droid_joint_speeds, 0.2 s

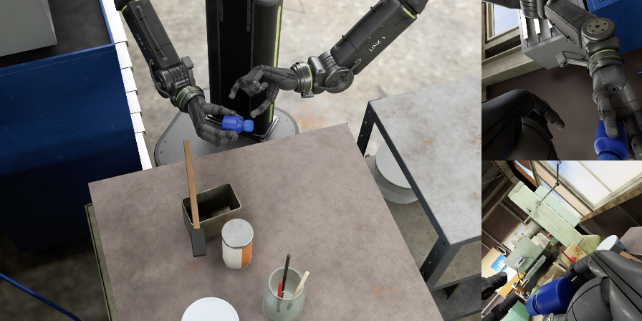R joints 30 -8 -74 44 20 29 101, 441 253 308, -17 98 5, 99 17 -1, 26, tips 13 20 104, 18 61 106, 3 55 105, -10 52 101, -23 52 91. L joints 13 76 -68 104 43 48 -54, 416 263 361, 94 -24 -26, 12 91 -40, 28, tips 12 -11 104, 13 -67 105, 6 -37 62, -8 -34 56, -18 -33 50. Torso joints 930. Camera 1146 614 1349, -50 -25 -83, -45 89 1

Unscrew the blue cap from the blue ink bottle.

[0.00, 0.00, 0.00, 0.00, 0.00, 0.00, 0.00, 0.87, 0.000, 0.000, 0.000, 0.000, 0.000, 0.000, 0.000, 0.000, 0.000, 0.000, 0.000, 0.000, 0.000, 0.000, 0.000, -0.05, 0.05, -0.02, 0.00, 0.20, 0.17, 0.51, 0.65, 0.000, 0.000, 0.000, 0.000, 0.000, 0.000, 0.000, 0.000, 0.000, 0.000, 0.000, 0.000, 0.000, 0.000, 0.000, 0.000]
